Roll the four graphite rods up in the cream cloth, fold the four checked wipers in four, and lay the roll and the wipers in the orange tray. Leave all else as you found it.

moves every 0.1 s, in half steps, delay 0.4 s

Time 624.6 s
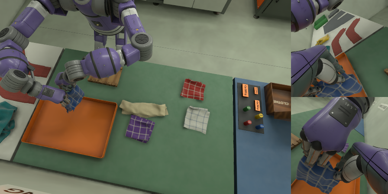C568 R400686319500600501598500481001t515535626i522551626m504552626r488547622e342654383 L404686340500600501598500482001t514463626i522448626m503447626r487453621e494641363

hold
hold
hold
hold
hold
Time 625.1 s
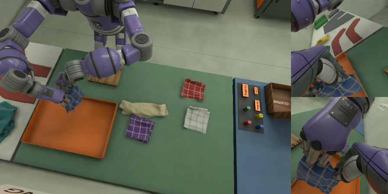C568 R400686319500600501598500481001t515535626i522551626m504552626r488547622e342654383 L404686340500600501598500482001t514463626i522448626m503447626r487453621e494641363

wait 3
R501502496 L501502496
R501506491 L500506490
R501512484 L501512484500502500500
R502516480 L501516481
R502520477 L500520478
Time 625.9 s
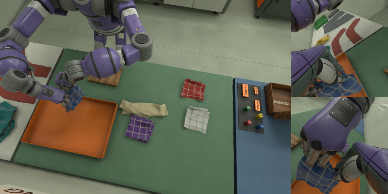C568 R400686319500600501598500481001t515535626i522551626m504552626r488547622e342654383 L404686340500600501598500482001t514463626i522448626m503447626r487453621e494641363

R502522477 L500524476498502499500
R500526478 L499528477
R501530481 L498530482
R498532486 L499530487
R498534489 L498534489
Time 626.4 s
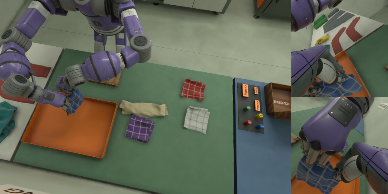C568 R400691314500600501598500481001t515535626i522551626m504552626r488547622e348655381 L404691335500600501598500481001t514463626i522448626m503447626r487453621e492644362

R499536492497502500500 L499536492
R499538494 L498538496e494512498
R494534498 L494536498
R487532501 L487532501
R479530502 L481532503
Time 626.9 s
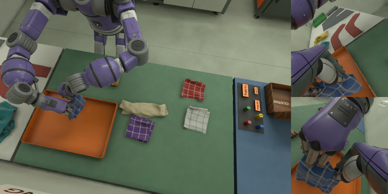C568 R400698310500600501598500481001t515535626i522551626m504552626r488547622e352658380 L404698331500600500598500481001t514463626i522448626m503447626r487453621e490649361

R475524504 L475524504
R471520507 L471518507
R468514507 L468514507
R465510508501500498500 L467510506498500499500
R464508506500498497500 L464508506
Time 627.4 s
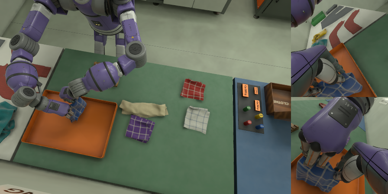C568 R396707310500600500598500480001t515535626i522551626m504552626r488547622e350663381 L400707331500600500598500481001t514463626i522448626m503447626r487453621e486652360

R463508508500498497500 L463508508500500497500
R463510508500500497500 L463508508500500497500e463494494
R464512506501500496500e475504512 L464510506498500496500
R467512506501500496500 L468512504
R468512504500500497500 L468516507500500497500
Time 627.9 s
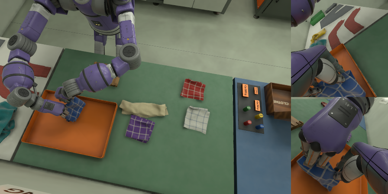C568 R388710312501600499598499481001t515535626i522551626m504552626r488547622e344665384 L392710333501600500598499481001t514463626i522448626m503447626r487453621e479654359

R471518507500500497500 L471520507500500497500
R471522507500500497500 L469522505500500497500
R471524507500500497500 L469522505500500497500
R472524505500500497500 L471524507498500496500
R471526504499500494500 L474526506498500496500
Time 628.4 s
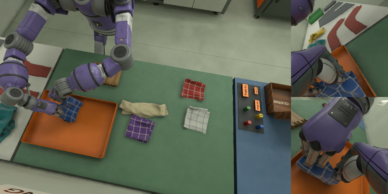C568 R379714314505600499598495481001t515535626i522551626m504552626r488547622e338667387 L383714335505600499598495481001t514463626i522448626m503447626r487453621e470654358

R472524505 L474526506500500497500
R471526507500500497500 L472524505500500497500
R474524506500500497500 L473524503498500496500
R474526506500500497500 L474526506498500496500e467504506
R474526506500500497500 L474526506500500497500
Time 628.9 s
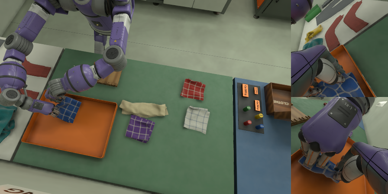C568 R372719315508600498598492481001t515535626i522551626m504552626r488547622e336671389 L376720336508600499598492481001t514464626i522448626m503448626r487453621e461657359

R472526505500500497500 L473524503500500497500
R475526504500500497500 L475526504500500497500
R477526506500500497500 L475526504498500496500
R481524503500500497500 L478524504
R482520502 L482520505500500497500
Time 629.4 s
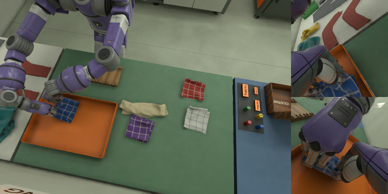C568 R365726317511599498598489481001t515535626i522551626m504552626r488547622e335674391 L370726337511599498598489481001t514464626i522448626m503448626r487453621e452660361

R486514502 L488514504e484516509
R490510503500500500500 L492510501e490516508
R494506501 Le495510504
hold
hold
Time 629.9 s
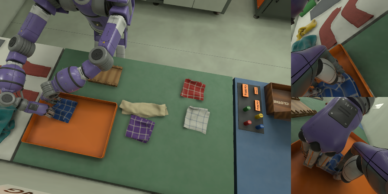C568 R360732317513599498597487481001t515535626i522551626m504552626r488547622e336676391 L364732338513599498597486481001t514464626i522448626m503448626r487453621e445664363

hold
R500498500t500513496i499493497m500496498r500501500 L498500499i499508497r500499500
R497498500t500507497i499499499m500501498r499506501 L497498500t501493497i499502499m501499499r500494501e499506502
R496498502t500498498i499510500m500509499r500513500 L496498502t501503498i499491500m500491499r500487501e499510502
R496498502t500492499i499514500m500512499r500516501 L496498502t501508499i499487500m500488499r500485501e499510502
R497496500t500491500i500515500m500512500r501510499 L496496499t501510500i499486499m500489500r500490500
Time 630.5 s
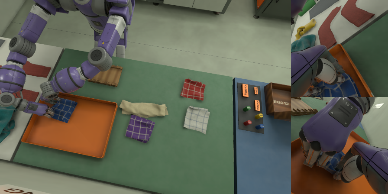C568 R359733318513599497597487481001t515535626i522551626m504552626r488547622e336676391 L363733339513599498597486481001t514464626i522448626m503448626r487453621e444665364

R496496499i500507499m500507500r500508500 L496496499t500507500i500492499r500492499
R496496499t500498500m500502500 L497496500i500498500m500498500
R497498500i500499500r500503500 L496498502
R497496500 L496498502
R496498502 L497498500
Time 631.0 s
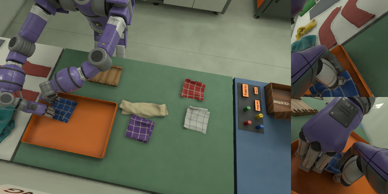C568 R358732318513599497597487481022t515529624i521566626m504565625r488563622e335676391 L362732339513599498597486481022t515471625i521435625m504435625r487437622e443666364

R496498499 L496496499
R497496500 L496494499
R500490500500500497500 L497490500
R497484500 L500484500
R500476500500500500500 L500476500
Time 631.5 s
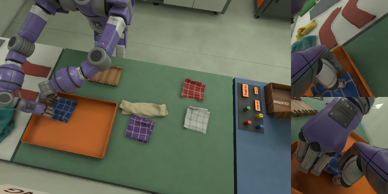C568 R357732318513599498597487481023t515528624i521566626m504566625r488566622e335675391 L361732339513599498597486481024t515473624i521434626m504434625r487434621e442666364

R500468500 L500470500
R500462500 L500464500
R500462500 L500462500
R500474500 L500474500
L500490500
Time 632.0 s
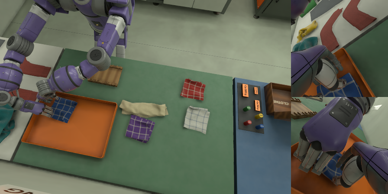C568 R357727318513599497597486481023t515528624i521566626m504566625r488566622e333674392 L361727339513599498597486481024t515473624i521434626m504434625r487434621e443664364

hold
L500500500
Rt500497500i500503500m500503500r500503500 L503500500
R502498501500504500500t500491500i500509500m500509500r500509500e488496506 L511496498
R504498501500510500500t500486500i500514500m500514500r500514500e480498515 L521490498
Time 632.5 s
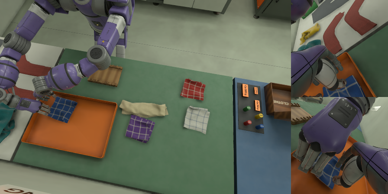C568 R357721318513599497597486481023t515528624i521566626m504566625r488566622e331672393 L361721339513599498597486481024t515473624i521434626m504434625r487434621e444661363

R505494503500516503500t500483500i500516500m500517500r500516500 L532482496
R508494506500520503500t500485500i500515500m500515500r500514500 L543478494500500503500
R509492504500526503500t500490500r500509500 L555476492
R512492504500532503500 L565472491502500504500e571482486
R511492505502534504500 L567472491502500504500
